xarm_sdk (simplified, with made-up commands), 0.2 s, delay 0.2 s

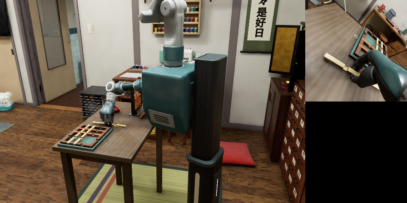R 609 -199 777, 0 0 -100, -32 95 0, 10, tips 15 33 124, 24 58 125, 7 59 125, -9 40 66, -21 39 60. Base. Camera -408 782 1440, 54 -76 -35, -82 -57 -2
arm.set_servo_cartesian([608.8, -199.1, 776.8, 179.9, 0.0, -161.3])
arm.set_gripper_position(92)
arm.move_thumb(15.4, 33.0, 124.3)
arm.move_index(24.1, 57.7, 125.3)
arm.move_middle(6.5, 59.0, 125.2)
arm.move_ring(-9.5, 40.3, 65.6)
arm.move_little(-21.1, 38.6, 59.8)
base.move(0.0, 0.0, 0.0)

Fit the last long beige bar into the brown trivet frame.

arm.set_servo_cartesian([609.2, -199.6, 782.1, 179.9, 0.0, -161.3])
arm.set_gripper_position(0)
arm.move_thumb(15.8, 39.9, 122.5)
arm.move_index(23.1, 53.2, 124.4)
arm.move_middle(6.6, 56.4, 124.9)
arm.move_ring(-9.5, 40.4, 64.1)
arm.move_little(-21.1, 39.1, 58.4)
base.move(0.0, -0.2, 0.0)
